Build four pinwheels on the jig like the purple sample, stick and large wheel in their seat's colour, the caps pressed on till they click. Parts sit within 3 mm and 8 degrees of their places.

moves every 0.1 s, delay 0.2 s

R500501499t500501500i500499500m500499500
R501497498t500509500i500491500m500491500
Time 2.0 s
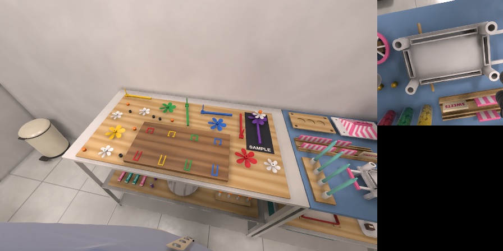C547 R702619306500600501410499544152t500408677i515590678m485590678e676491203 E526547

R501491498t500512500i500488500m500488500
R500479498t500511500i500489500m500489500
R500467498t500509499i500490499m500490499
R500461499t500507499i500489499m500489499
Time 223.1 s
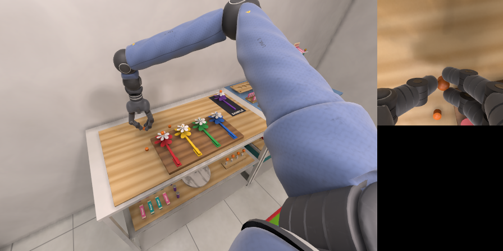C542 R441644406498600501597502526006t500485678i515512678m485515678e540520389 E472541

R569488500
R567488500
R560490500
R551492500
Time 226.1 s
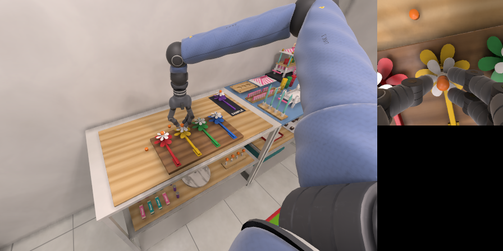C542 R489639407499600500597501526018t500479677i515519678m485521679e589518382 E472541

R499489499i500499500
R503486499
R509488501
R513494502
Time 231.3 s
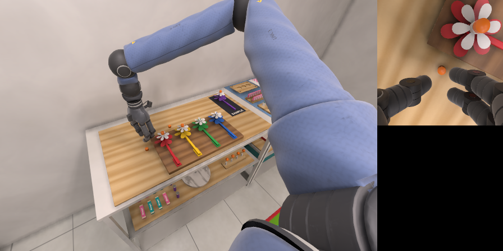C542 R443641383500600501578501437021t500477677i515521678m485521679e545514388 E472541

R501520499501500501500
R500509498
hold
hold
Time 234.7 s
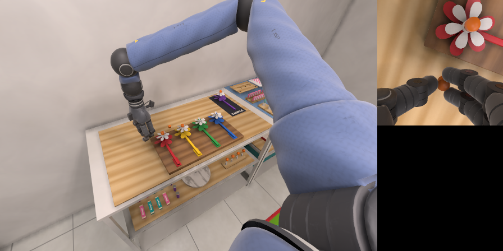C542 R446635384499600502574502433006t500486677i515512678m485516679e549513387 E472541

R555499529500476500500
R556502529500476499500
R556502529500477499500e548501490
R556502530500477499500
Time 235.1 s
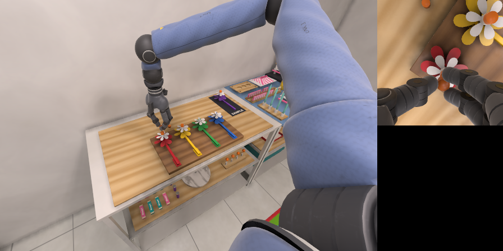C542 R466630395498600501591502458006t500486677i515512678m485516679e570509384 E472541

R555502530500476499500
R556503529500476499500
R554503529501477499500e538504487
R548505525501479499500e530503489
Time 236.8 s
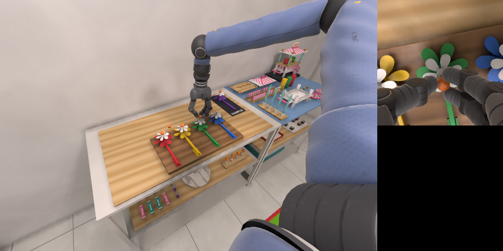C542 R514636421500600500597500526006t500486677i515512678m485516679e606514374 E472541

R499503499
R499505499
R499508499
R499508499
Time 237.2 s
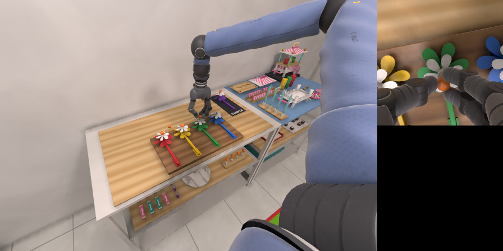C542 R514636421500600500597500526006t500486677i515512678m485516679e605514374 E472541

R500505499
R500501499
hold
hold
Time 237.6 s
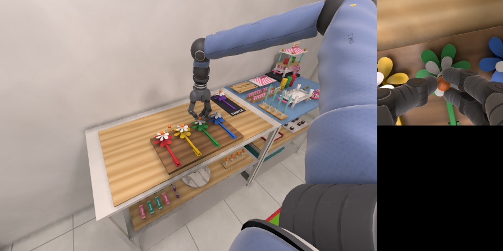C542 R514639421500600500597500526006t500486677i515512678m485516679e605516375 E472541

hold
hold
R500500499
hold
R500500499
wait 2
Rt500502499i500499500m500498499
Rt500501500i500499500m500499500
Rt500498500i500502500m500502500
Rt500497500i500503500m500503500
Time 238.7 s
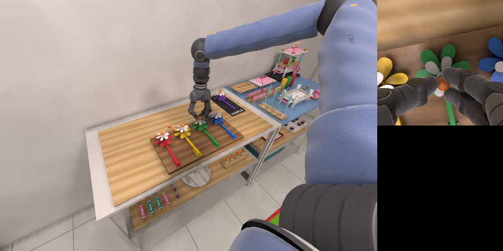C542 R514639421500600500597500526006t500486677i515512678m485516679e605516375 E472541

Rt500496500i500505500m500504500
Rt500496500i500505500m500504500
Rt500496500m500501500
Rt500498499m500499499
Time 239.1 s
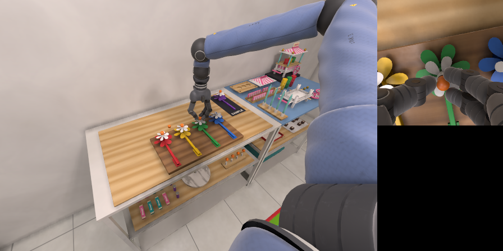C542 R514639421500600500597500526011t500483677i515514678m485519679e605516375 E472541

hold
Ri500501500
R500496499m500499500
R500489499
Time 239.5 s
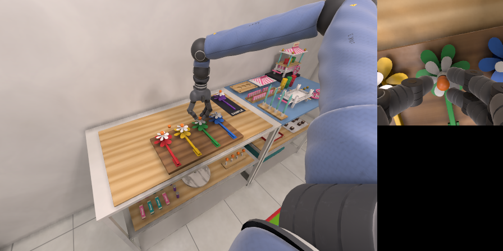C542 R514639421500600500597500526017t500480677i515518678m485520678e605516375 E472541

R503486499
R508489500
R513494502
R514499503
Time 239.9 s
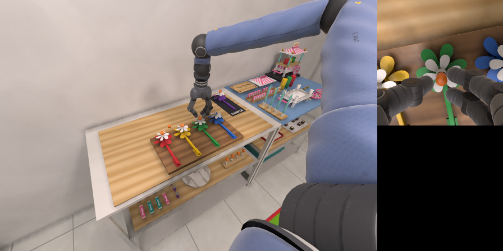C542 R515635422499600500597500526017t500480676i515518678m485519678e606514374 E472541

R510501502
R504501500
hold
hold
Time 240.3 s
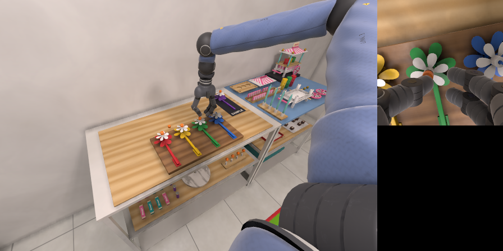C542 R520634423499600500597501526017t500480676i515518678m485519678e610515372 E472541

R500502498
R500504498
R500506498e498501501
R499507499
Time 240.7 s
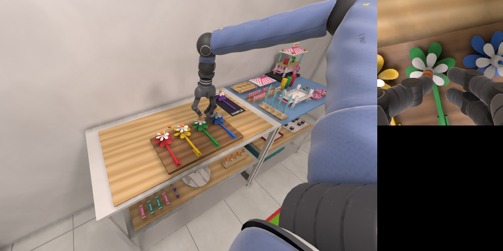C542 R520635423500600500597500526017t500480676i515518678m485519678e610515372 E472541

R500507498
R501510498t500499501
R501511498
R502513498
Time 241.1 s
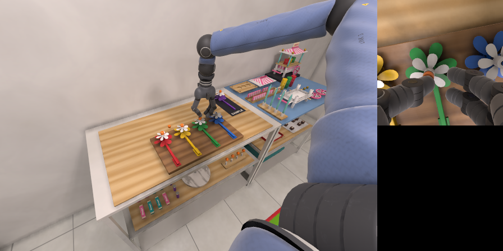C542 R520636423499600500597501526014t500482675i515518678m485519678e610515372 E472541

R502514498t500496503
R503515498t500495504
R503516498t500494504
R503517498t500492505
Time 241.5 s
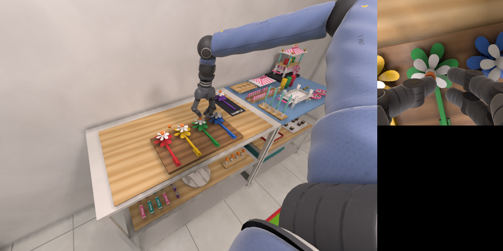C542 R519637423498600500596502526012t500484674i515518678m485519678e611516373 E472541

R504518498t500491506
R504519498t500490506
R504520497t500488507
Rt500487507e497511505
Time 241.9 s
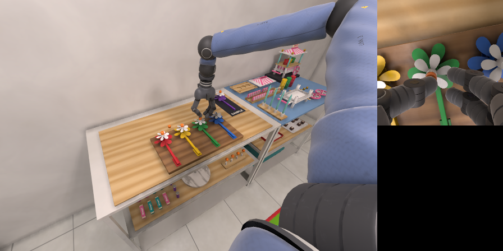C542 R519637424497600500596503526011t500485674i515518678m485519678e611517373 E472541

Rt500486507
Rt500485507
Rt500484507
Rt500484507
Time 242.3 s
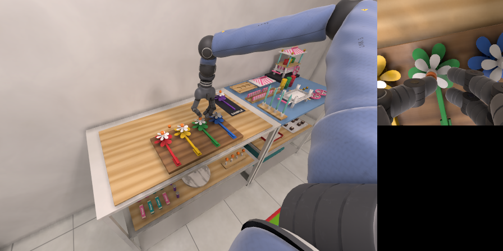C542 R519636424496600500596503526012t500485674i515518678m485519678e612519373 E472541

R504520497t500483507
R504514497t500482507
R503506497t500482507
R502500497
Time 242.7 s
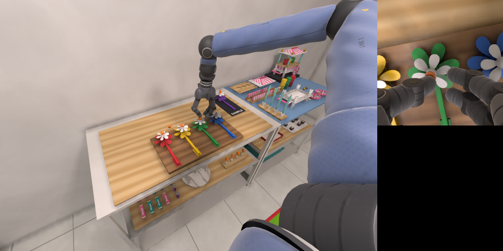C542 R520636424496600500596504526013t500483675i515518678m485519678e612519373 E472541

R500495497t500486505
R499494497t500492502
R499492497i500503500m500502500
R498489497t500508496
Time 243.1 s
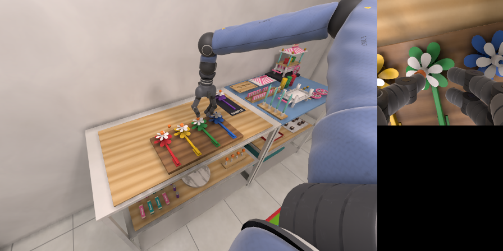C542 R520634423498600500597502526029t500467682i515518678m485519678e612517371 E472541

R494489499t500511495
R480494501t500510496i500501500
R464501502
R451509503500500500500e456496519
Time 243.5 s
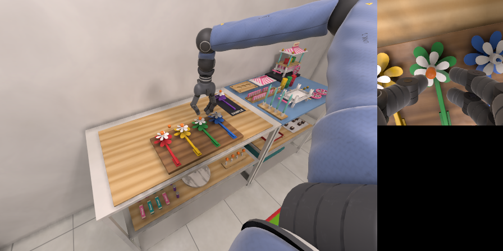C542 R518630423499600500597501526025t500474678i515521678m485521678e611515372 E472541

R444516504e450499520
R442519504e448504520
R443521503500500501500e448510519
R444522503e449512517
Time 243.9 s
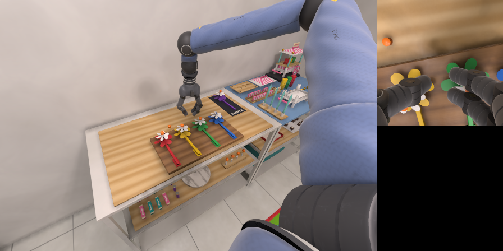C542 R498635425500600500597500526022t500477677i515521678m485521678e593513379 E472541

R447524503e451515515
R456526503e460516512
R469527502e471517509
R484523500e485515506
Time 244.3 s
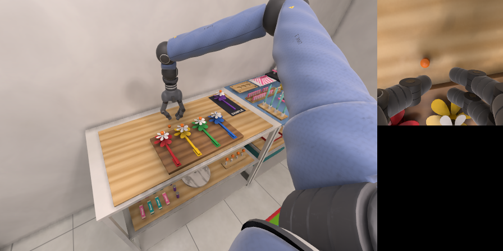C542 R475644427499600499597501526022t500477677i515521678m485521678e571517386 E472541

R494517499e495510503
R499508499501500501500
hold
hold
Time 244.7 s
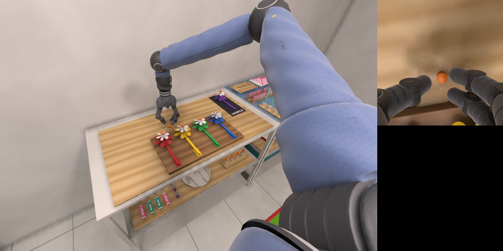C542 R469653427499600499597501526022t500477677i515521678m485521678e562523389 E472541

hold
R501508498
R501514497
R501517497
R500513498
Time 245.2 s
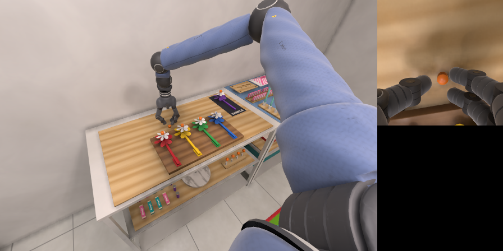C542 R469654427498600500597502526022t500477677i515521678m485521678e562523390 E472541

R500508499
hold
R500502499
hold
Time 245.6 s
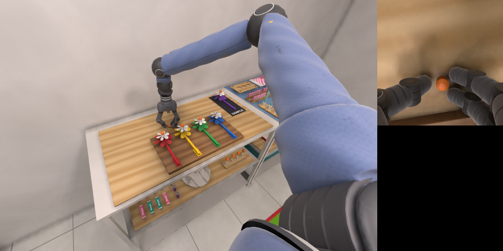C542 R469659427498600500597502526021t500477677i515521678m485521678e562527390 E472541

hold
R500501499t500501499
R500500499t500505499i500496500m500496500
Rt500506500i500495500m500495500
hold
Rt500504500i500495500m500495500
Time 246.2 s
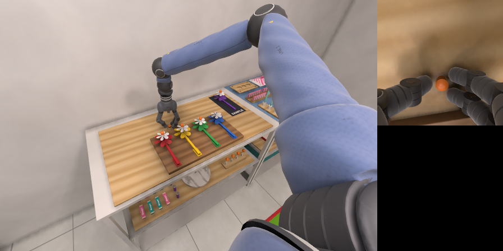C542 R469659427498600500597502526018t500479676i515520678m485519678e562527390 E472541

Rt500505500i500495500m500495500
Rt500505500i500495500m500495500
Rt500499500i500495500m500500499
Rt500499499i500495500m500500499
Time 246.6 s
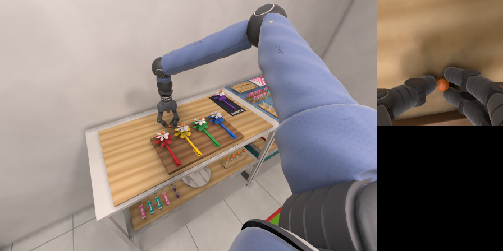C542 R469659427498600500597502526008t500484677i515514678m485515679e562527390 E472541

Rt500499499i500495500
Rt500504499i500499499m500497499
Ri500500499
Ri500500499
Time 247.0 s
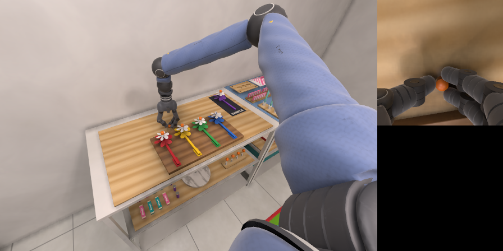C542 R469659427499600500597501526008t500483677i515510679m485516678e562527390 E472541

Ri500499499
hold
hold
R500491499
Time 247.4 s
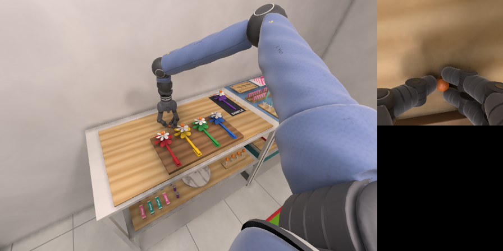C542 R469659427498600500597502526006t500484677i515511678m485515678e562527390 E472541

R501480499
R507466500
R518459501
R536463504e534480489
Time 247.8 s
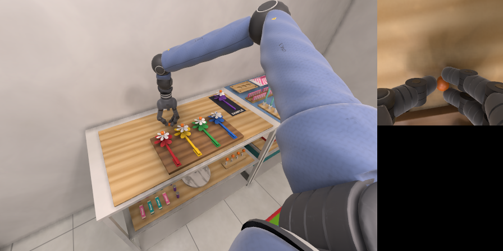C542 R470654427498600500597502526006t500484677i515511678m485515678e563525390 E472541

R553474506e546485487
R563485507e551495487
R565491507e551499486
R565494508e550501484
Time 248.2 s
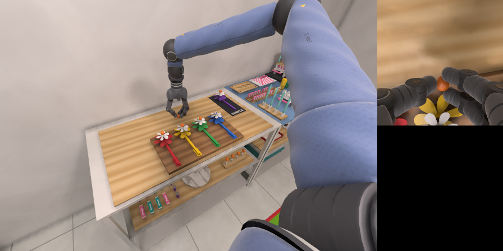C542 R487640429498600500597502526006t500484677i515511678m485515678e578516385 E472541

R565494508500500499500e547502483
R565494507
R564494507
R558495506
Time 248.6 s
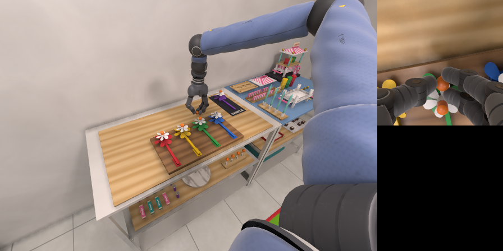C542 R515637433498600500597502526006t500484677i515511678m485515678e600516377 E472541

R548496505500500498500e528505486
R531499503e514501492
R517501502
R507501500
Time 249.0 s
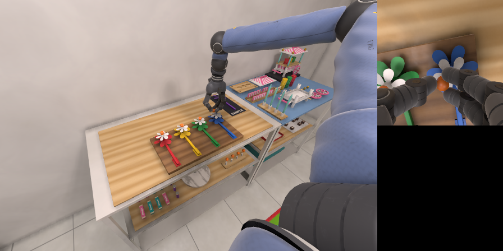C542 R537635435499600500597501526006t500485677i515511678m485515678e617520369 E472541

hold
hold
hold
R499502499
R498505500
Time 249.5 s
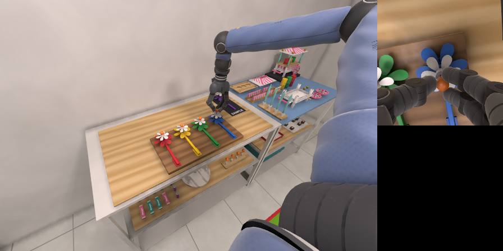C542 R541636436500600500597500526006t500485677i515511678m485515678e620520367 E472541

R498508500
R499508499
R500505498
hold
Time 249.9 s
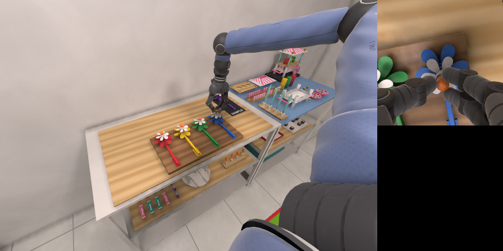C542 R540638436500600500597500526006t500485677i515511678m485515678e619520368 E472541

hold
hold
Rt500502500i500499500m500498500
Rt500499500i500499500m500499500
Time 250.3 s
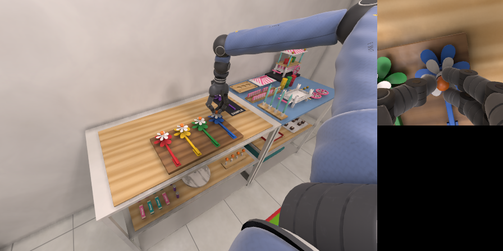C542 R540639436500600500597500526006t500485677i515511678m485515678e619521368 E472541

Rt500498500i500502500m500502500
Rt500497500i500503500m500503500
Rt500496500i500505500m500505500
hold
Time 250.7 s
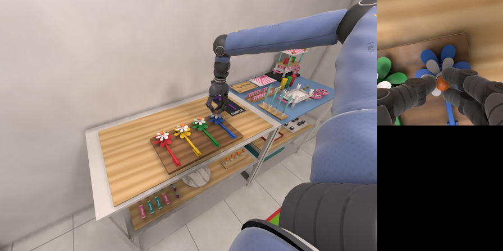C542 R540639436500600500597500526008t500483677i515511678m485516678e619521368 E472541

Ri500504500m500501500
Ri500503500m500499500
R500496499t500500499
R500489499
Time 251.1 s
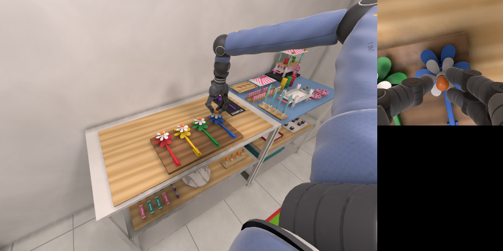C542 R540639436500600500597500526016t500480677i515516678m485520678e619521368 E472541

R502486499i500501500
R507488500
R512494502
R514498502
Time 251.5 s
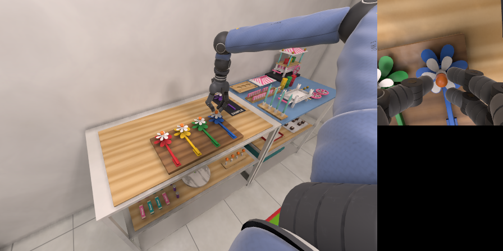C542 R541635436500600500597500526016t500480676i515518678m485519678e620520367 E472541

R511501501
hold
hold
R499499499
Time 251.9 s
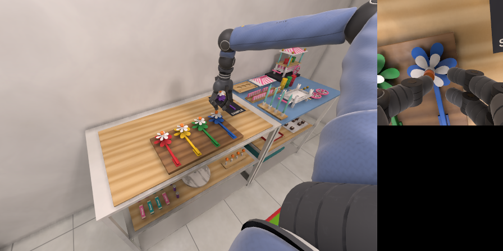C542 R546634437499600500597501526017t500480676i515519678m485519678e623520366 E472541

hold
R500501499
R500503499
R500505499
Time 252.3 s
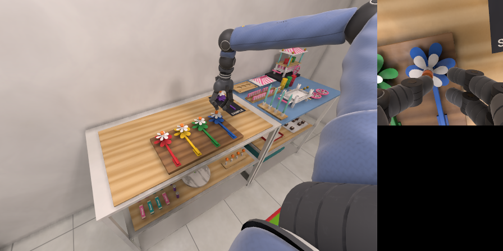C542 R546634437500600500597500526017t500480676i515519678m485519678e623520366 E472541

R500506498
R500507498e499501501
R500509498t500500501e498502502
R501511498e498503502
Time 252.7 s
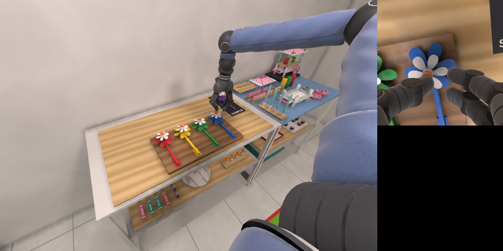C542 R546636438499600500597501526016t500481676i515519678m485519678e623521366 E472541

R501512498t500498502
R502513497t500496503
R503515497t500495503
R503516497t500494504
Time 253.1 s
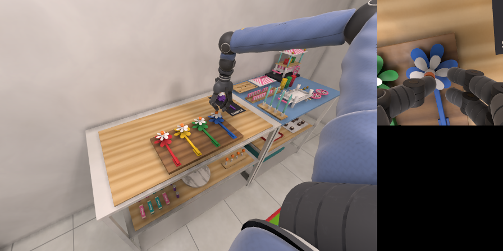C542 R546636438498600500596502526012t500484674i515519678m485519678e623521367 E472541

R503517497t500493504
R504518497t500491505
R504519497t500490505
R504520497t500489506
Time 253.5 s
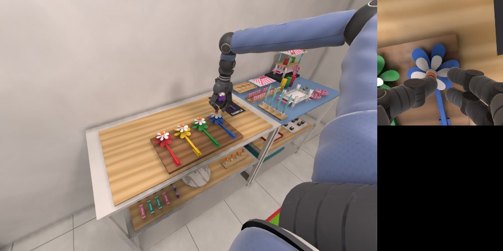C542 R545636438497600500596503526011t500485674i515519678m485519678e624522367 E472541

Rt500488506
Rt500487507
Rt500486507
R504521497t500485508
R504521497t500484507
Rt500483508
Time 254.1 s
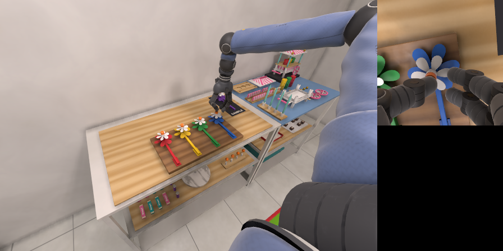C542 R545636439497600500596503526012t500485674i515519678m485519678e624522367 E472541

R504517497t500482507
R504510497
R503504497t500482507
R501498496
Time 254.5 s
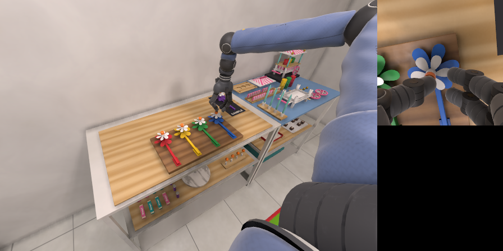C542 R546636439497600500596503526014t500483676i515519678m485519678e624522367 E472541

R500494496t500487504
R499494497t500495501
R499490497t500497498i500506500m500506500
R499486496t500497495i500515500m500515500
